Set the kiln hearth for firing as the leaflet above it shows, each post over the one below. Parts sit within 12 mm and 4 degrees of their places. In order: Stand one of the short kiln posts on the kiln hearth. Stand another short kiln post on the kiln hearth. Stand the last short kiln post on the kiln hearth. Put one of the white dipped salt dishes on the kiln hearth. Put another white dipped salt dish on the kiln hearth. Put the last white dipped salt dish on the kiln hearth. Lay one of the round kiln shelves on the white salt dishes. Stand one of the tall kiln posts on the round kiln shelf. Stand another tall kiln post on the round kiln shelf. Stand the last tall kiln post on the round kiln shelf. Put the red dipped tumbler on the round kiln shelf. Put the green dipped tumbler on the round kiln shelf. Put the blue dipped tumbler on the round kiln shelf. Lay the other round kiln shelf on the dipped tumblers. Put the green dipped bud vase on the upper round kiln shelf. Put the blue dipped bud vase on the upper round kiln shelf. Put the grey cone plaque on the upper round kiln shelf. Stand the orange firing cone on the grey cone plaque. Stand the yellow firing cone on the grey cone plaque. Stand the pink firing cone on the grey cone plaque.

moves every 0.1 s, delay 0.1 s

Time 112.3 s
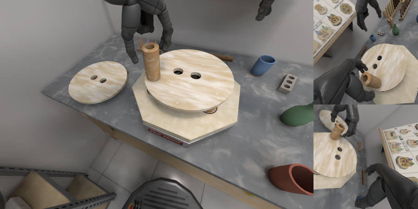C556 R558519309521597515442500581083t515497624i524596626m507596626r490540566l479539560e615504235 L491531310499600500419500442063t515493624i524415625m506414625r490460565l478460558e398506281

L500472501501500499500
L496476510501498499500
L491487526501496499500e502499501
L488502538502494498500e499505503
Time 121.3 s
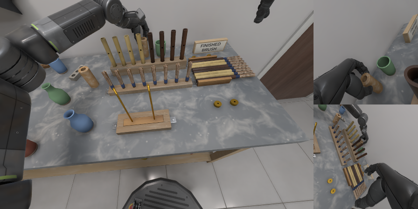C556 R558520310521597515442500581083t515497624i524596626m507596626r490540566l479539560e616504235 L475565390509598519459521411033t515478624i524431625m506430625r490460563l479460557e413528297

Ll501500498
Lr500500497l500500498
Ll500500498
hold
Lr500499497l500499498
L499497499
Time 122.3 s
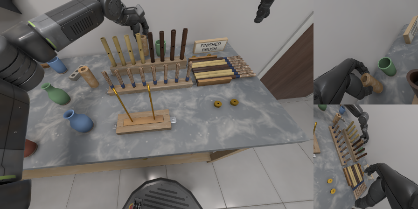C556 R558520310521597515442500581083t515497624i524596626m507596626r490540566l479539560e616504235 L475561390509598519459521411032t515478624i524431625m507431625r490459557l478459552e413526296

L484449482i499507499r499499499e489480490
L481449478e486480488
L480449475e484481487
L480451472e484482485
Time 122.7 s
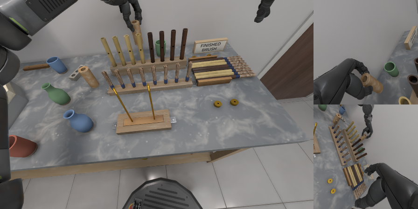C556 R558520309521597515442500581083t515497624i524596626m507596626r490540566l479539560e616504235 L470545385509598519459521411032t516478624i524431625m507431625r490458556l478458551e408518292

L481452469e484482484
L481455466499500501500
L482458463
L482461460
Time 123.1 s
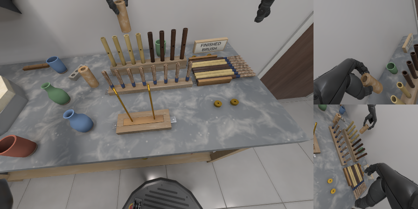C556 R558520309521597515442500581083t515497624i524596626m507596626r490540566l479539560e616504235 L461523372509598519459521411032t516478624i524432625m507431625r489458556l478458551e400511285

L482468455
L483477452e475496477
L483492451e471502475
L485506454499500500500e471509477
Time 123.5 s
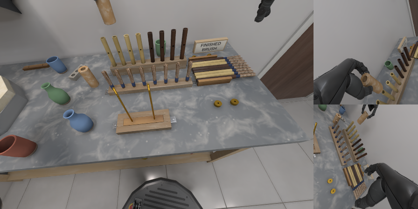C556 R558520310521597515442500581083t515497624i524596626m507596626r490540566l479539560e616504235 L454511355508598519459520411032t516479624i524432625m507431625r489458556l478458551e391507276

L488517467e476514483
L493520481e484513490
L497514493
L500505497
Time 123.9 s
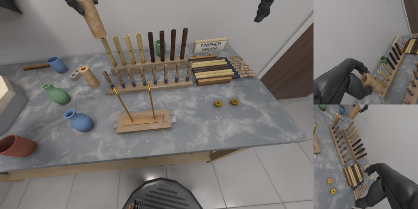C556 R558520310521597515442500581083t515497624i524596626m507596626r490540566l479539560e616504236 L450516341508598518459520411032t516479624i524432625m507431625r489458556l478458551e382512269

hold
hold
L501498499
hold
hold
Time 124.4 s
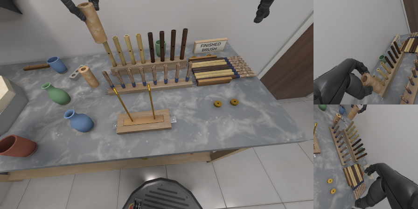C556 R558520310521597515442500581083t515497624i524596626m507596626r490540566l479539560e616504236 L450518341508598518459519411032t516479624i524432625m507431625r489458556l478458551e381513268

L501498499
hold
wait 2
B500501503
B500505513
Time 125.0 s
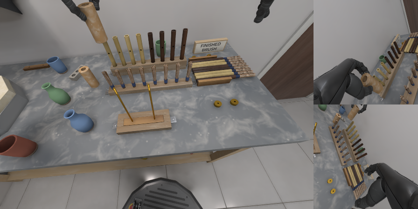C556 R558520310521597515442500581083t515497624i524596626m507596626r490540566l479539560e616504235 L450518341508598518459519411032t516479624i524432625m507431625r489458556l478458551e381513269

B500510528
B500515543
B499518555
B499522564
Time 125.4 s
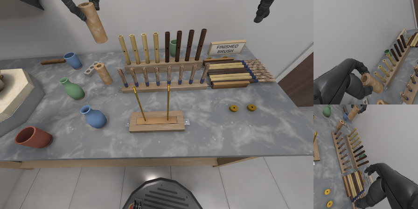C556 R558520310521597515442500581083t515497624i524596626m507596626r490540566l479539560e617504233 L450518341508598518459519411032t516479624i524432625m507431625r489458556l478458551e383513271

B499524570
Lt499486497r500499500 B499525573
B498524573
B499523570
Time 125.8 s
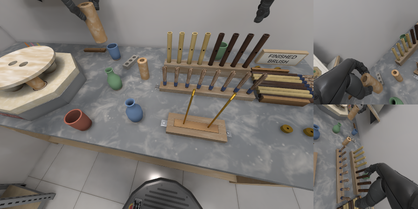C556 R558520310521597515442500581083t515497624i524596626m507596626r490540566l479539560e618504232 L450518341508598517459519411032t515479624i524432625m507431625r490457556l478458551e385513271

B499521563
B499518553
B499514540
B500509527
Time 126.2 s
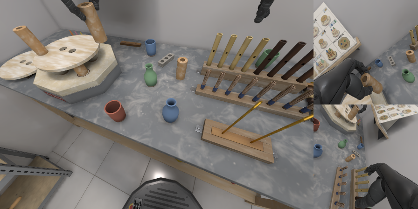C556 R558520310521597515442500581083t515497624i524596626m507596626r490540566l479539560e618504233 L450518341509598517459520411032t514479624i524432625m507431625r490457556l478458551e383513270

B500504512
L503498499500500501500t501485497
hold
hold
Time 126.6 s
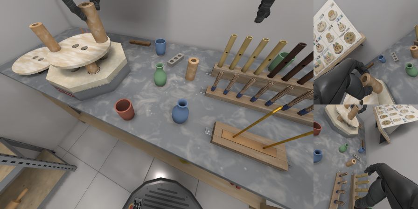C556 R558520310521597515442500581083t515497624i524596626m507596626r490540566l479539560e616504235 L450518341508598517459519411032t514479624i524432625m507431625r490457556l478458551e381513269

hold
L494500507
L490501516
R501499499 L483503527
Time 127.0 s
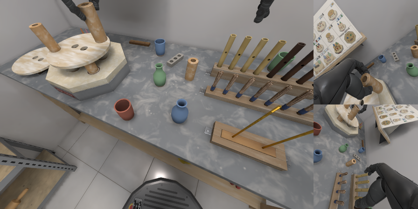C556 R558520310521597515442500581083t515497624i524596626m507596626r490540566l479539560e616504236 L449518343508598517459519411032t515479624i524432625m507431625r490457556l478458551e381513269

L479504534
L474507540499500501500
L473508543
L472509544t502485497e514501515
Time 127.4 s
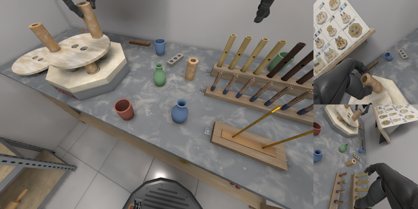C556 R558520310521597515442500581083t515497624i524596626m507596626r490540566l479539560e616504236 L441520355508598516459518411032t515479624i524432625m507431625r490457556l478458551e383515272

L473510543
L474510542
L478510538500499500500
L482508531
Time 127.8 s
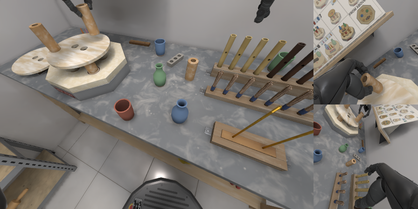C556 R558520310521597515442500581083t515497624i524596626m507596626r490540566l479539560e616504235 L430525373508598516459517411032t516479624i524432625m507431625r490457556l478458551e389516279

L487505522
L493501511
hold
L500498499
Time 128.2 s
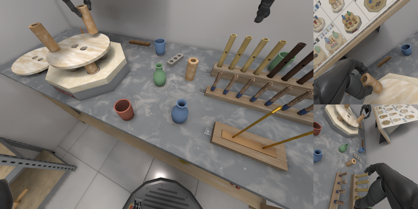C556 R558520310521597515442500581083t515497624i524596626m507596626r490540566l479539560e616504235 L424528383508599515459517410032t516479624i524432625m507431625r490457556l478458551e396517284

hold
hold
L501501498
L502504498
L502506498
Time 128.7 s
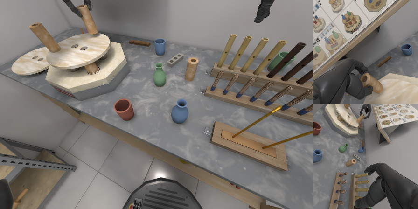C556 R558520310521597515442500581083t515497624i524596626m507596626r490540566l479539560e616504235 L424529383507598516460517410032t516479624i524432625m507431625r490457556l478458551e396517285

L501506499
hold
hold
L501498498
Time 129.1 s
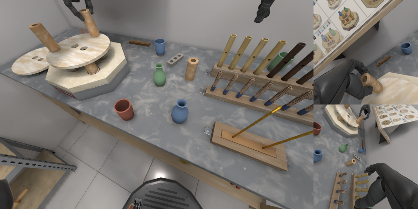C556 R558520310521597515442500581083t515497624i524596626m507596626r490540566l479539560e616504235 L424532383507598516460517410032t516479624i524432625m507431625r490457556l478458551e395518284

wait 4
L500498498
hold
hold
L501497498
hold
hold
L500499498t500493499i500503499m500504499
Lt499500500i500501500m500501500
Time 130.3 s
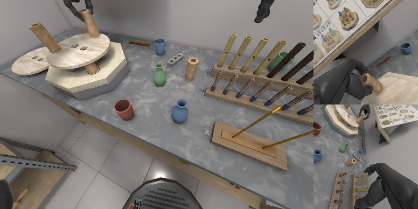C556 R558520310521597515442500581083t515497624i524596626m507596626r490540566l479539560e616504235 L424532383507598516460517410032t516479624i524432625m507431625r490457556l478458551e394518284

Lt500501500i500499500m500499500
L501498499t500501500i500498500m500498500
Lt500501500i500497500m500497500
Lt500502500i500497500m500497500
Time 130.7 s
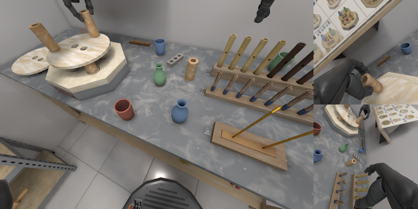C556 R558520310521597515442500581083t515497624i524596626m507596626r490540566l479539560e616504235 L424532383507598516460517410036t515481625i524430626m507430626r490457556l478458551e394519284

Lt500508500i500490500m500491500r500502503l500501503
Lt500512500i500486500m500487500r500501503
Lt500509500r500502507l501502506
Lt500504500i499494500
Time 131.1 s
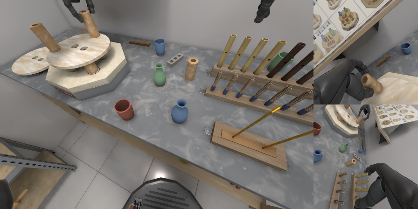C556 R558520310521597515442500581083t515497624i524596626m507596626r490540566l479539560e616504235 L424532383507598516460517410052t515488625i524421626m507421626r490458559l478459553e394519284

Lr500500504l500500503
Lr500500502l500500502
Lr500500502
hold
L500494498l501500501
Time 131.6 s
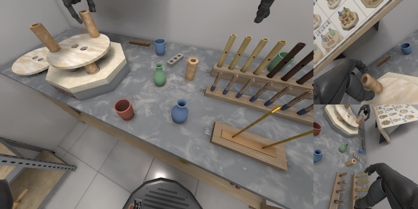C556 R558520310521597515442500581083t515497624i524596626m507596626r490540566l479539560e616504235 L424532383507598516460517410062t515492625i523415626m507415626r490459565l478461558e394519284

L500485498l501500501
L503477498500501500500r500501501
L507473496499502501500
L516482490e509487502
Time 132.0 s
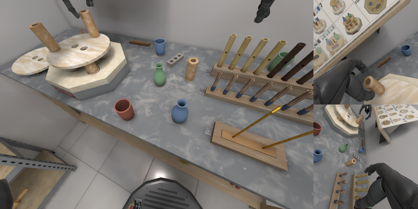C556 R558520310521597515442500581083t515497624i524596626m507596626r490540566l479539560e616504235 L424527383508598516459517410062t515492625i523415626m507415626r490459566l479461559e396516285

L530496483499503502500e498494497
L542510478498503502500e492503495
L547517477498504501500e493505497
L547519479498503501500e498503500
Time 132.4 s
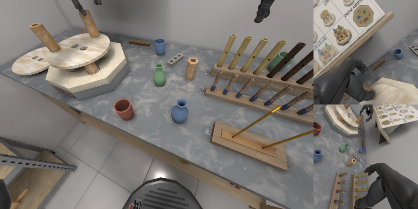C556 R558520310521597515442500581083t515497624i524596626m507596626r490540566l479539560e616504235 L437526376506599513455514412062t515492625i523415626m507415626r490460566l479461559e397514284

L548519479498503501500
L549518480498503501500
L549517481498503500500
L550517482498504500500e514499509
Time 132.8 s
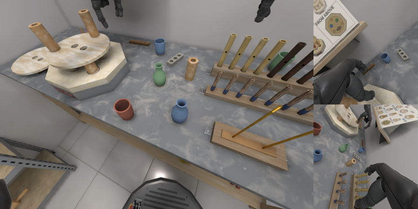C556 R558520310521597515442500581083t515497624i524596626m507596626r490540566l479539560e616504235 L456534368505599510451511413062t515492625i523415626m507415626r490460566l479461559e396515284

L550516482498504501500e518497510
L550514483499503501500e521496511
L551514483499503501500e525497513
L552513483498503501500e526496511
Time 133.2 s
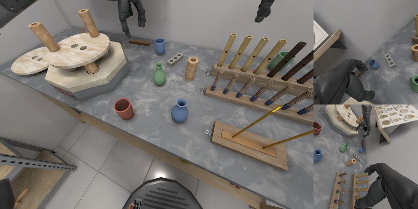C556 R558520310521597515442500581083t515497624i524596626m507596626r490540566l479539560e616504235 L476540362504600508447508415062t515492625i523415626m507415626r490460566l479461559e402514288

L551513483498503501500e530498513
L551512483498503501500e531497511
L550511482498503501500
L551510481499503501500
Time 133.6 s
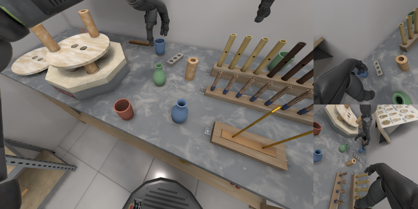C556 R558520310521597515442500581083t515497624i524596626m507596626r490540566l479539560e616504235 L497546356502600505444505418062t515492625i523415626m507415626r490460566l479461559e413512292

L550511480499504501500
L548510479498504501500e536499507
L544510478498504501500e535498505
L537509479498503501500e530499503
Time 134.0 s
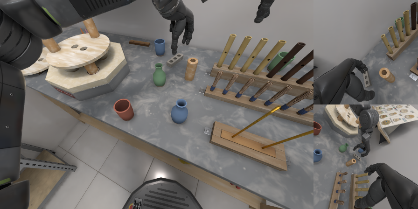C556 R558520310521597515442500581083t515497624i524596626m507596626r490540566l479539560e615504235 L515550349501600502440502420062t515492625i523415626m507415626r490460566l479461559e427512296

L528508482498503501500e523501502
L517504488
L507501493499502500500
L500500498
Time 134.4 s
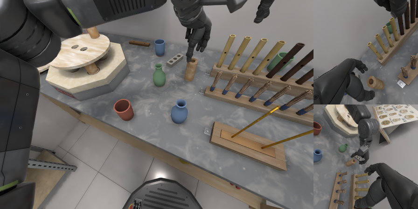C556 R558520310521597515442500581083t515497624i524596626m507596626r490540566l479539560e615504235 L527554342499600500437499423062t515492625i523415626m507415626r490460566l479461559e437511297

hold
hold
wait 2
L498498500
L497498500
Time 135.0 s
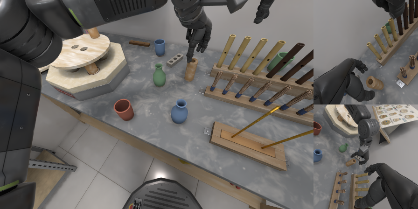C556 R558520310521597515442500581083t515497624i524596626m507596626r490540566l479539560e615504235 L528554342499600499436499423062t515492625i523415626m507415626r490460566l479461559e437511297

hold
hold
hold
R499499499 L499505500501499499500t500496500i500504500m500505500
L498512501
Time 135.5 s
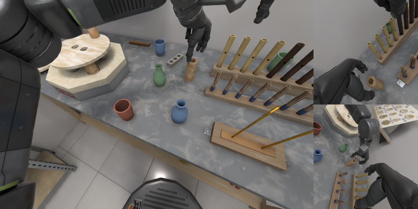C556 R558520310521597515442500581083t515497624i524596626m507596626r490540566l479539560e615504235 L527554342499600499436499423062t515492625i523415626m507415626r490460566l479461559e437511297

L498518501i500504500m500505500
L498518501t500497500i500504500m500505500
L499518500t500496500i500505500m500506500
L499515499i500505500m500506500
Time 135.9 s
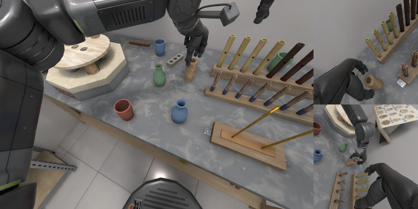C556 R558520310521597515442500581083t515497624i524596626m507596626r490540566l479539560e616504235 L527560343500600500437500423053t515488625i523419626m507421626r490460566l479461559e436514298

L499509498t500496500i500505500m500506500
Lt500496500i500506500m500506500
Lt500496500i500506500m500506500
Lt500495500i500506500m500500499
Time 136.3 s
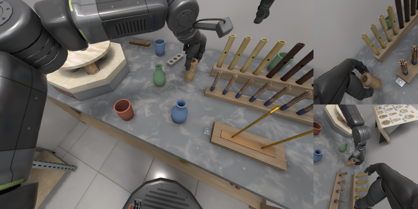C556 R558520310521597515442500581083t515497624i524596626m507596626r490540566l479539560e616504235 L527565343500600500437500423041t515483625i523426626m507428626r490460566l479461559e436516299

Lt500495500i500506500
Lt500494500i500506500m500498500
Lt500496499i500503499m500503500
Lt501491498i499505498m499507499r500499498l500500498
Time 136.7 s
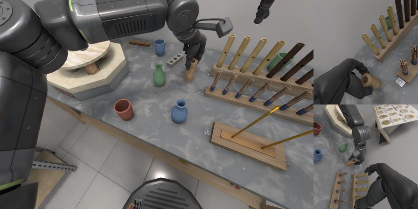C556 R558520310521597515442500581083t515497624i524596626m507596626r490540566l479539560e616504235 L527565343500600500437500423035t515480625i524431626m507429625r490460566l479461559e436516299

Lt501486497i499508498m499509498r500500497
Lt501485497i499508498m500507498l501500497
Lt501484497i499509498m500507498r500500497
Lr500500497l501499498
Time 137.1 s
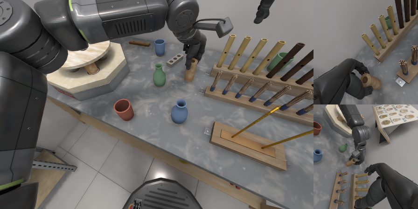C556 R558520310521597515442500581083t515497624i524596626m507596626r490540566l479539560e616504235 L527565343500600500437500423032t515479624i524432626m506432625r490460564l479461557e436516299

Lr500500497l500500498
hold
Lr500500497l500500498
hold
L499497500
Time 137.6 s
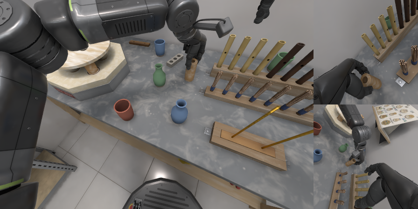C556 R558520310521597515442500581083t515497624i524596626m507596626r490540566l479539560e616504235 L527565343500600500437500423032t515479625i524432626m506432625r490460560l479460554e436516299

L498489499r500499498l500499498
L495479499501501499500
L487467499501502499500e492486495
L478460500500503500500r500499499l500499499
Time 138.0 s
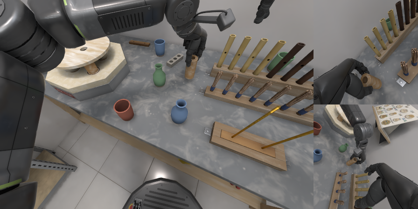C556 R558520310521597515442500581083t515497624i524596626m507596626r490540566l479539560e615504235 L526560343500600501436501423032t515479625i524432626m506431625r490459557l478459552e435515298

L469457501500503500500
L463459500500503500500
L458462500500503500500r499499499
L455464499500503500500
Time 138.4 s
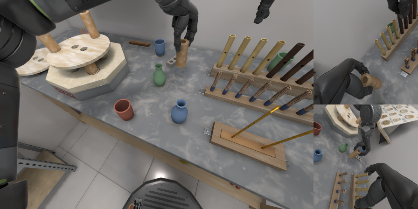C556 R558520310521597515442500581083t515497624i524596626m507596626r490540566l479539560e616504235 L514544343500600501433501426032t515479625i524432626m506431625r490459557l478458551e426510295

L453469499500503500500e468495488
L452471499500503500500e469495487
L451474499499504500500
L449475498500504500500
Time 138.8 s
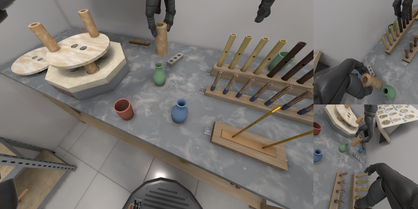C556 R558520310521597515442500581083t515497624i524596626m507596626r490540566l479539560e616504235 L495532343501600501430501429032t515479625i524432626m506432625r490458556l478458551e413507290

L448480498500503501500
L447483498500503501500
L447486498500503500500e472505485
L446489497500503500500e471507483
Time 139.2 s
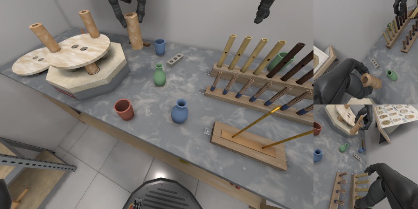C556 R558520310521597515442500581083t515497624i524596626m507596626r490540566l479539560e616504235 L474525342500600501426501432032t515479625i524432626m506432625r490458556l478458551e401510285

L444493496500503500500e473508484
L445497496499503500500
L446500497500504500500
L447504497500504501500
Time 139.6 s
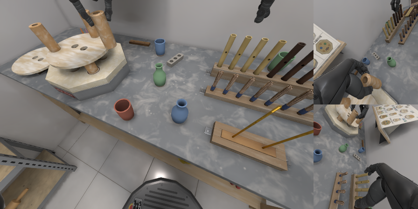C556 R558520310521597515442500581083t515497624i524596626m507596626r490540566l479539560e616504235 L452523341501600501424501436032t515479625i524432626m506432625r490458556l478458551e389513278

L449507496500504501500
L454510496500503500500e482512486
L463509497500503500500e486510488
L474507498500503500500e491506491
